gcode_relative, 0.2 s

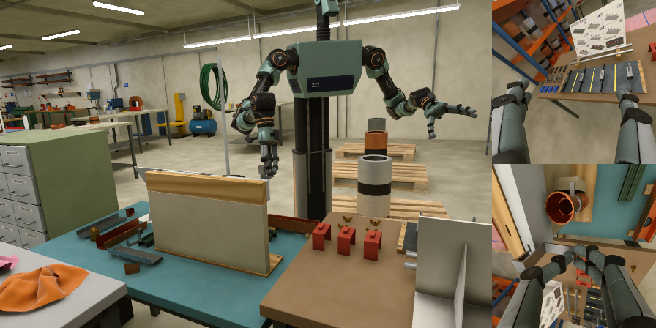R 531 -413 328, 29 -2 -96, -77 58 -25, 0, tips 0 -9 145, 12 8 147, -12 6 147. L 536 287 426, 91 -14 -39, -34 -78 -52, 126, tips 0 75 145, 12 -74 147, -12 -74 147. Base. Camera 1587 -688 614, -96 18 -23, 19 98 -6

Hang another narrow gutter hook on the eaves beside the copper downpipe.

T1 G91 G1 X2.5 Y-1.0 Z-3.1
